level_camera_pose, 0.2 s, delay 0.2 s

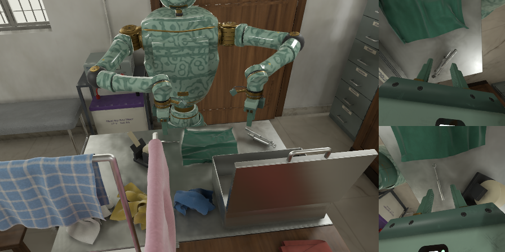R -126 678 910, 0 100 -1, 4 -1 -100, 42. L 246 654 923, 0 100 -1, 42 0 91, 44. Base. Camera 769, -2 59 81, 100 3 0
R469669477500600499504499400042 L561663481500600499542500591044 B500500500

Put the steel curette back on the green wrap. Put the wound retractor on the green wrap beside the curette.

R460677480499600499503499400026 L566668484501600499563500578030
